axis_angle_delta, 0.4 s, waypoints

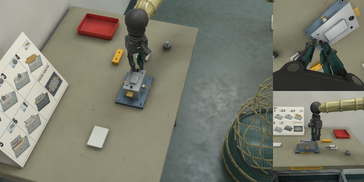R 845 10 98, 0 0 -100, 97 25 0, 22. Camera 931 1039 1132, -5 -65 -76, -100 8 0

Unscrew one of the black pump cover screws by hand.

position: -1.6 0.3 0.1; rotation: 0.00 -0.01 -1.00 47.8; gripper: 1.4
